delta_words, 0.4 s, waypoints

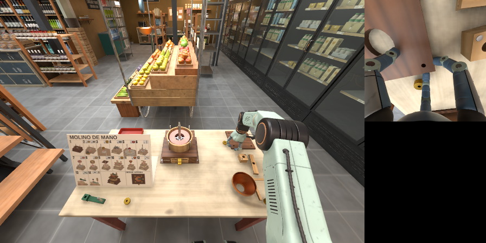R 367 702 535, -1 100 0, -71 0 -71, 61, tips 0 -64 146, 21 15 147, -21 15 147. Base. Head 0 41. Camera 717, 0 66 75, 100 0 0

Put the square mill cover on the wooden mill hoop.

R left 1 up 3 near 1 tipaway 0 close 13t500531500i495484496m506484496 B500500500
